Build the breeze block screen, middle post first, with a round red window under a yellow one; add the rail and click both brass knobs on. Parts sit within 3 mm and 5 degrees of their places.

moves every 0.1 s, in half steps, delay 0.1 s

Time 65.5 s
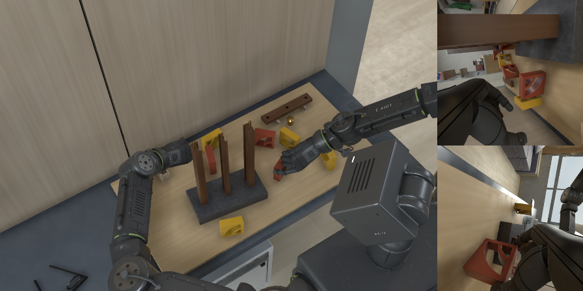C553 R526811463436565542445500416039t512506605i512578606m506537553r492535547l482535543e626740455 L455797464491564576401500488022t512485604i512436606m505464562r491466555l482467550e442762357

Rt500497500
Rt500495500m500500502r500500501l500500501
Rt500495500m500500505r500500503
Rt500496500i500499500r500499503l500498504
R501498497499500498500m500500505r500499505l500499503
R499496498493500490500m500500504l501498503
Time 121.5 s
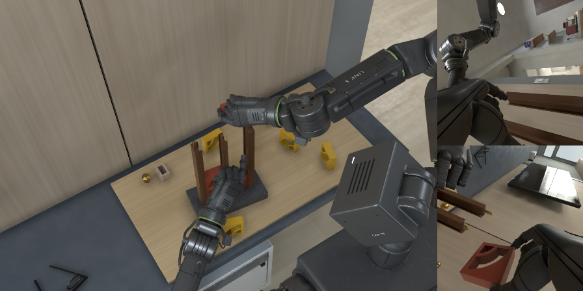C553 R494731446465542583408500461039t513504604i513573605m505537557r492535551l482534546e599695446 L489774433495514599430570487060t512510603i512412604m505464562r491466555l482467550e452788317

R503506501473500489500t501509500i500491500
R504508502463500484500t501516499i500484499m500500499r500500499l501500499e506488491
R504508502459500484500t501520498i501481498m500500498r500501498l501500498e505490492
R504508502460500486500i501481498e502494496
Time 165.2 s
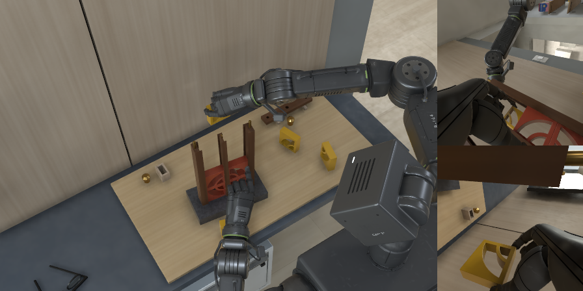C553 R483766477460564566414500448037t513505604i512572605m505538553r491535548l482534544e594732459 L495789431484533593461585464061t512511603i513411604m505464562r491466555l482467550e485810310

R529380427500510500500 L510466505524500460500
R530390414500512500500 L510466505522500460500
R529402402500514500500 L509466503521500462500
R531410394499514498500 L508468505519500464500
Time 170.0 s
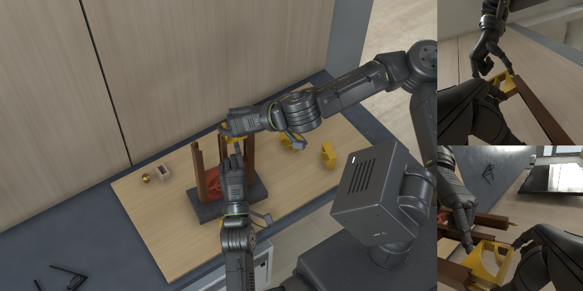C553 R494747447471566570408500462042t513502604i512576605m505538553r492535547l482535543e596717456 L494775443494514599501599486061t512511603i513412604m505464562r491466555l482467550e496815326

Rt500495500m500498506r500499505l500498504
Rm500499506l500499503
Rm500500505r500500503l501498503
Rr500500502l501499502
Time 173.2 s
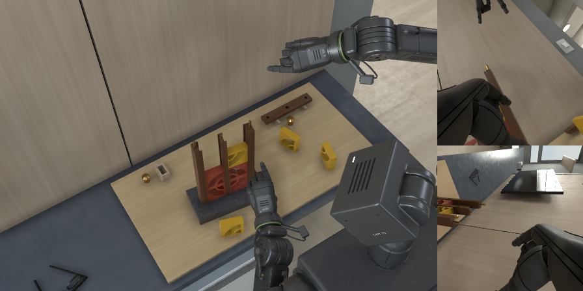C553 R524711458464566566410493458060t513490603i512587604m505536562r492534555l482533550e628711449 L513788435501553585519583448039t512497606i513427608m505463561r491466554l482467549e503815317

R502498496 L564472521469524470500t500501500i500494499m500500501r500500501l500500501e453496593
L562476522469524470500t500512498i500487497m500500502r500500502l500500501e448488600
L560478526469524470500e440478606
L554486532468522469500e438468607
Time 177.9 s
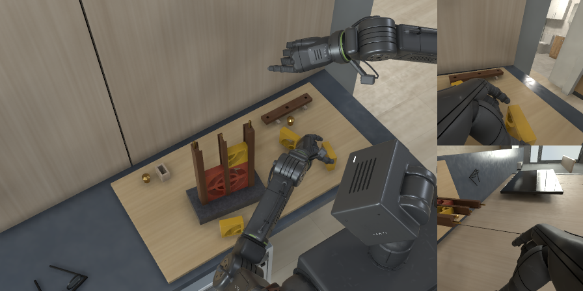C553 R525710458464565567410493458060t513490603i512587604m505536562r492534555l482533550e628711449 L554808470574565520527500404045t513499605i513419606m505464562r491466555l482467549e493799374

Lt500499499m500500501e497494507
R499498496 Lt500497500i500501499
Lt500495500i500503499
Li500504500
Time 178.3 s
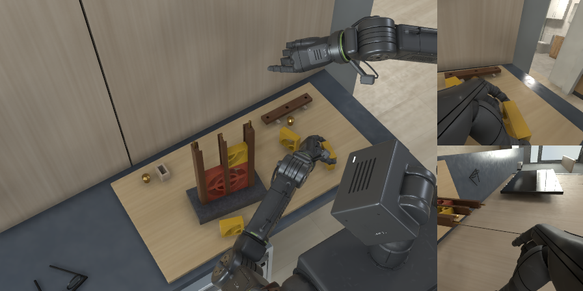C553 R525710458464565567410493458060t513490603i512587604m505536562r492534555l482533550e628711449 L557811470574564520527500404040t513495604i513422606m505464562r491466556l482467550e492798375

Lt500499500i500502500
Lt500493500i500509501m500500499r500500499l501500499
Lt501486499i501516500m500500497r500500497l501500498
Lt501482498i501520499
Lt501482498i501518499m500500497l501500498
Lt501481498i501519499m500500497r500500498l500500498
Lr500500498
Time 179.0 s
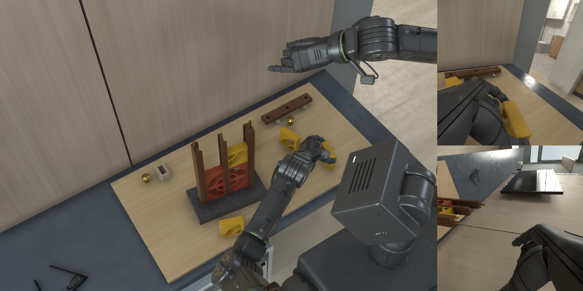C553 R525710458464565567410493458060t513490603i512587604m505536562r492534555l482533550e628711449 L557811470574564520527500404035t513493604i513425605m505464560r492466553l482467548e492798375

Lm500500497r500500498l500500498
hold
Lm500500498r500500498l500499498
Lm500500498r500500498
hold
Lm500499498r500499498l500499498
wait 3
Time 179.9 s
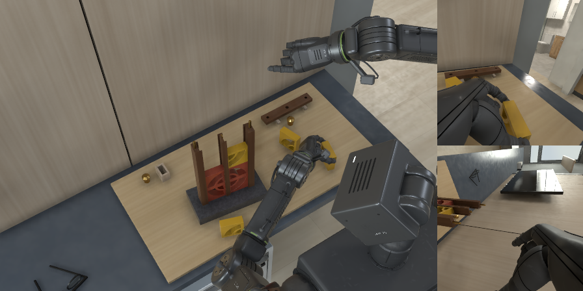C553 R525710458464565567410493458060t513490603i512587604m505536562r492534555l482533550e628711449 L557811470574564520527500404036t512493604i513425605m505462553r492465548l482465543e492798375

Lr500499499
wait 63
L499470496t502484498i501517499r500499500
L496440491499502503500t502487499i501513499
L491416472499512510500t501490500i500511500
L483412452496522519500t501492500i500508500
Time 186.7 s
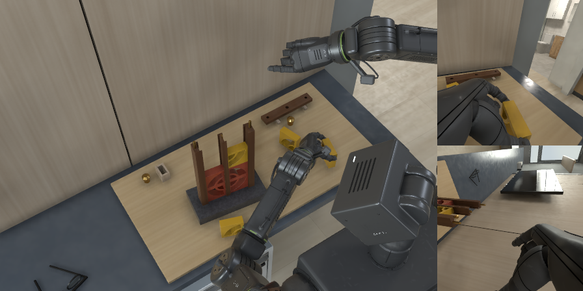C553 R525710458464565567410493458060t513490603i512587604m505536562r492534555l482533550e628711449 L556805470573565520526500403036t513493604i513425605m505462553r492464547l482465543e492797376

L479416435496532527500t500493500i500507500e433448522
L476420427495536529500i501506501m500500501r500500501l500500501e419432526
L474424424496538531500t500494500m500500502e409412528
L473426422497538533500i501505500r500501502l501501502e406394528
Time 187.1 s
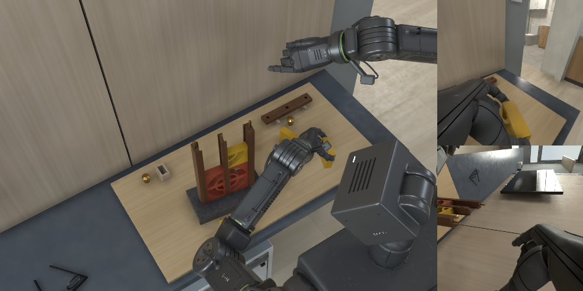C553 R525710458464565567410493458060t513490603i512587604m505536562r492534555l482533550e628711449 L553792459565575507510500400037t513493605i512425605m505462553r492464548l481465543e482789379

L473426422500538533500t500495500m500500502e411380525
L475426421502538532500i500505500m500501502r500501502e421380518
L475426421502536532500t501495500l500500501e431378511
L474428424504536531500e438374504
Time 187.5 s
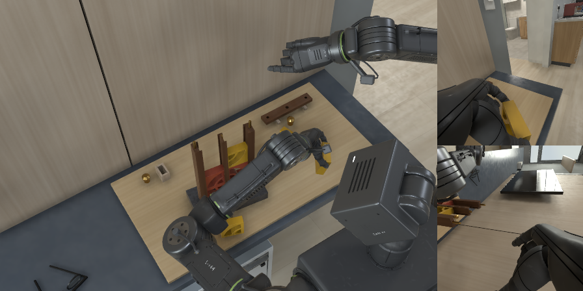C553 R525710458464565567410493458060t513490603i512587604m505536562r492534555l482533550e628711449 L549782448552585496491501400037t512494605i513425605m505463556r492465550l482466545e467772383

L472428428505536533500m500500501l500500501e444362498
L469430434507536533500t500496500i500505500e454364492
L463432440510536534500r500500501e460374483
L461436447510534534500m500500501e466382474
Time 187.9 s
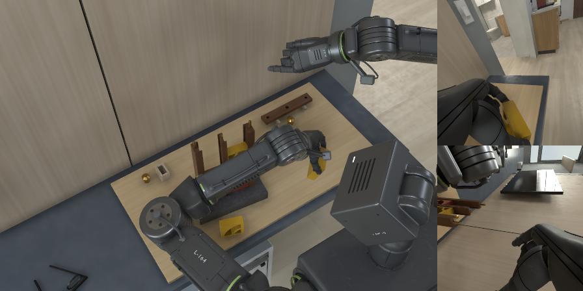C553 R525710458464565567410493458060t513490603i512587604m505536562r492534555l482533550e628711449 L543769435531594491469501405037t513494605i512425605m505463557r492465550l482466546e458750383

L457440456512532533500e471406471
L453442464515532533500e475412466
L448446472516530532500e477420460
L445448478519530533500e476428456
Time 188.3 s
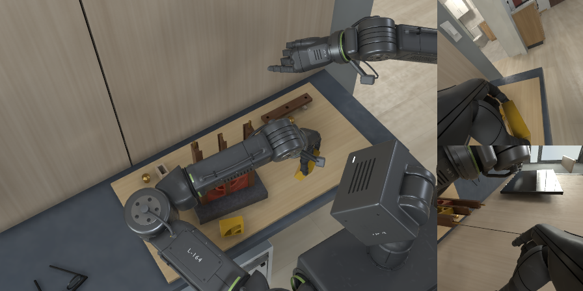C553 R525710458464565567410493458060t513490603i512587604m505536562r492534555l482533550e628711449 L535759428511599494452500412037t513494605i512425605m505463558r492465551l482466546e453733379

L444450487521528532500e478432452
L439454494524528532500e480442451
L435458502524526532500
L431462507525524531500
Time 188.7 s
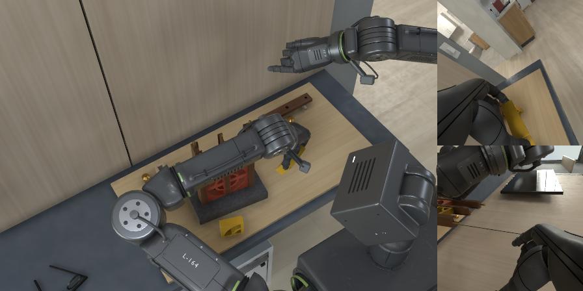C553 R525710458464565567410493458060t513490603i512587604m505536562r492534555l482533550e628711449 L525751427493599507438501422037t513494605i512425605m505463558r492465551l482466546e449721371

L427464512527524530500
L426466515530524531500
L425466518531524530500
L427466516531524530500
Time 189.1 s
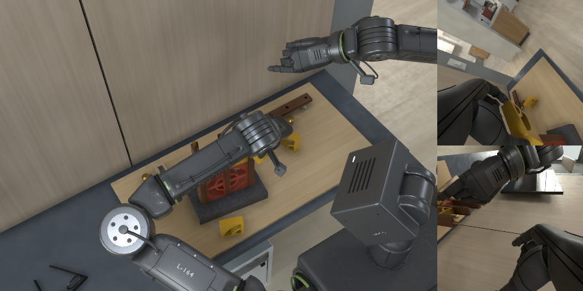C553 R525710458464565567410493458060t513490603i512587604m505536562r492534555l482533550e628711449 L512745430478594524427500431037t513494605i512425605m505463558r492465551l482466546e445718364

L425466518532522527500
R498504494498500501500 L424466516534522526500
R489526483492502505500 L423468517535522525500
R478554469483506514500 L424468516535524525500
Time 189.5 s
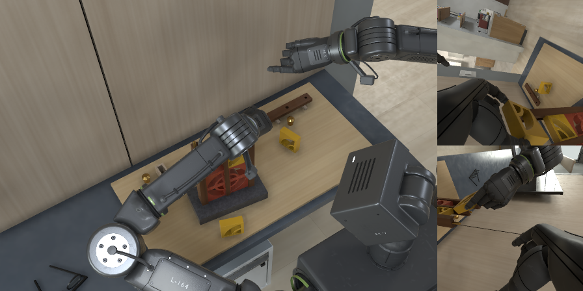C553 R524711458464566566410493458060t513490603i512587604m505536562r492534555l482533550e628711449 L499740434468583545419500442037t513494605i512425605m505463558r492465551l482466546e440720355

R465584458475510524500 L424470516536524522500t499495500i501504501
R457602449470512531500 L425468518536524522500
R453612447470514534500 L427470516535522518500
R451612443470514539500 L435474514531518515500
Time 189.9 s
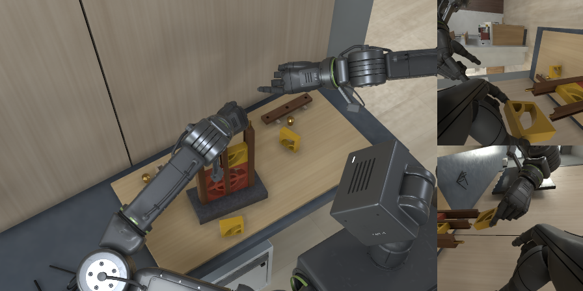C553 R518725451459569559409476466060t513490603i512587604m505536562r492534555l482533550e628716451 L486734438466568565411500454037t512494605i513424606m505463558r492465551l482466546e436725346

R450612445473512539500 L455482508521512510500
R451610446475512542500 L479490504512506507500
R450606449476514544500 L496496501
R449602452479516545500e427642519
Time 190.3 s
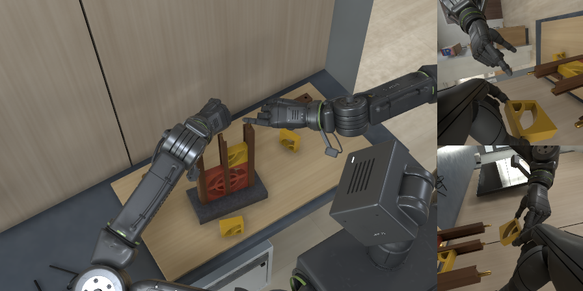C553 R509744442448568552415452478060t513490603i512587604m505536562r492534555l482533550e621729456 L479731440468558575408500460037t512494605i513425606m505463558r492465551l482466546e435729340

R447600456480516546500e423652503
R447598456483516547500e425660484
R447598458486518548500e430666467
R448594460487518546500
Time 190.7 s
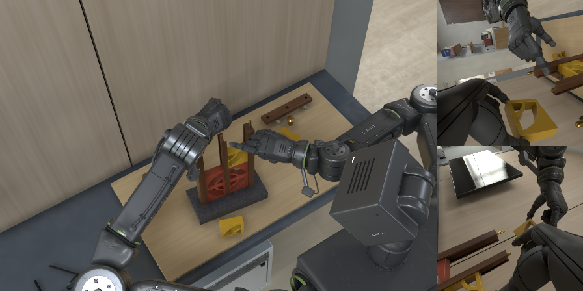C553 R501759436438560550427432491060t513490603i512587604m505536562r492534555l482533550e609754458 L479731440467557575408500460037t512494605i513425606m505463558r492465551l482466546e435729340

R451586465490516543500 L502498499
R459574470492514536500
R474548479496510524500
hold
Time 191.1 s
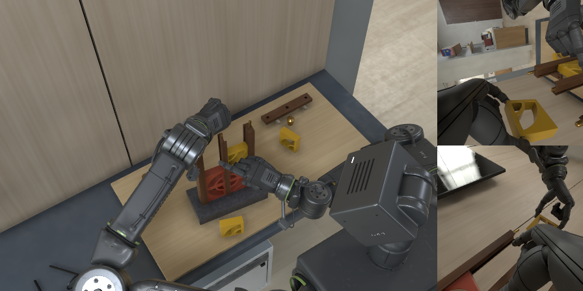C553 R491775430429546553447415504060t513490603i512587604m505536562r492534555l482533550e599778449 L479731440467557575408500460037t512494605i513425606m505463558r492465551l482466546e435729340

hold
R502500499
hold
hold
hold
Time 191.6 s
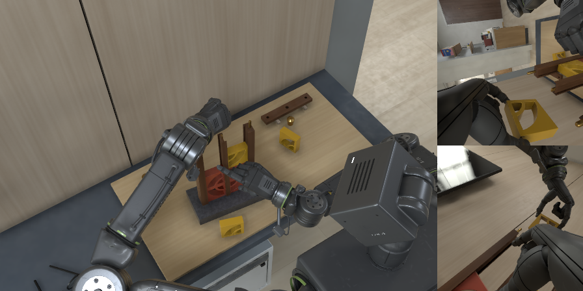C553 R490777429428544554450413505060t513490603i512587604m505536562r492534555l482533550e597783446 L479731440468557575408500460037t512494605i513425606m505463558r492465551l482466546e435729340

L503498498
R506498501 L506498498
L507498500t501496500i499504500
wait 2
R502498499
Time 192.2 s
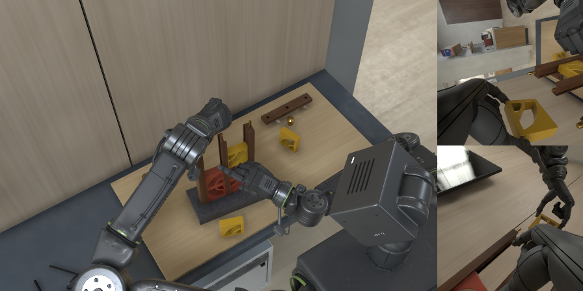C553 R491777429428544554450413505060t513490603i512587604m505536562r492534555l482533550e598783446 L479731440468557575408500460037t513494605i513425606m505463558r492465551l482466546e435729341

hold
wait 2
Lt499495500
hold
hold
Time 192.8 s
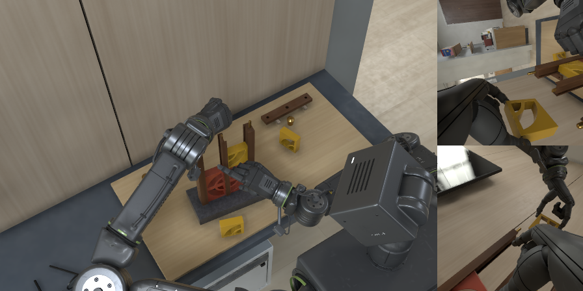C553 R491776429428544554450413505060t513490603i512587604m505536562r492534555l482533550e598783446 L479731440468557575408500460037t513494605i512425605m505463558r492465551l482466546e435729341

hold
hold
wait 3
L502504499490502495500t498494500i501506500l500500501
L499508498477504491500t498488499i501512500l501500500
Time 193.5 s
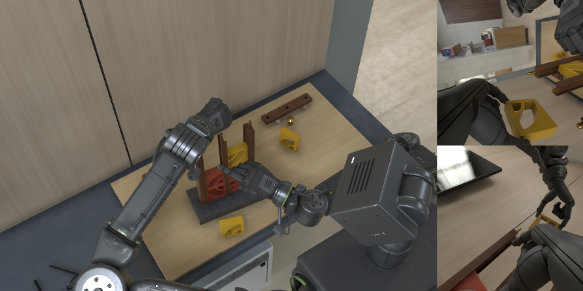C553 R491776429428544554450413505060t513490603i512587604m505536562r492534555l482533550e598783446 L479731440468557575408500460037t513494605i512425605m505463558r492465551l482466546e435729341

L497512499468506487500t500481498i502519499m500500498r499500498l500500499
L496512501464506488500t501480498i501519499l500500498
L496512501464508488500m500500497
L497510499469506489500r500499498l500499498
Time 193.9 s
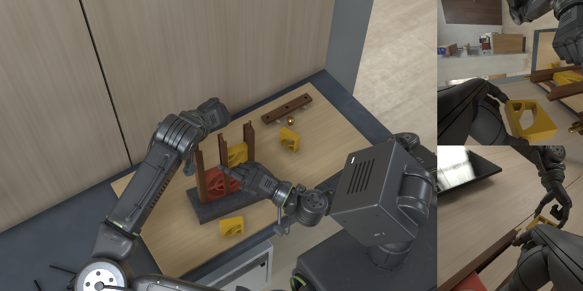C553 R491777429428544554450413505060t513490603i512587604m505536562r492534555l482533550e598783446 L479733440473570566407500463035t512493604i513425605m505463556r491465550l482466545e436728344

L500506500478504493500i501519499m500500498
L502502499
hold
Lt502481498m500499499r500499499l500500499
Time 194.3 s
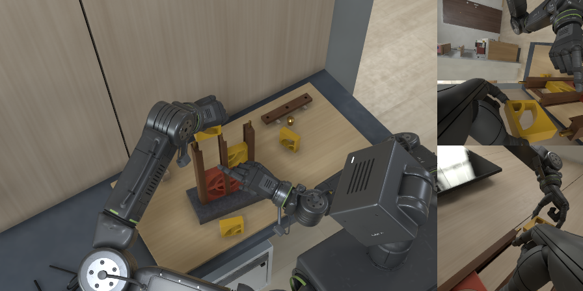C553 R491777429428544554450413505060t513490603i512587604m505536562r492534555l482533550e598783446 L478735440479580556406499466035t512493605i513426605m505463554r491465548l482465544e437728348

hold
hold
hold
hold
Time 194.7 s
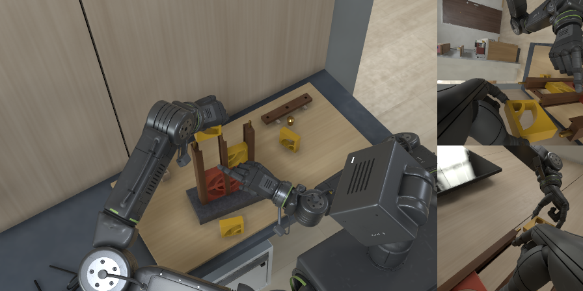C553 R491776429428544554450413505060t513490603i512587604m505536562r492534555l482533550e598783446 L478735440479580556406499466036t512493605i513426605m505462553r491464547l481465543e437727348

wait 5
R493492519e499484510 L502508499495498496500
R486486538e498476516 L501520502491496494500
R479482552e499470520 L501528502
R479482552e499474517 L501528502
R486486538 L504520499499498498500
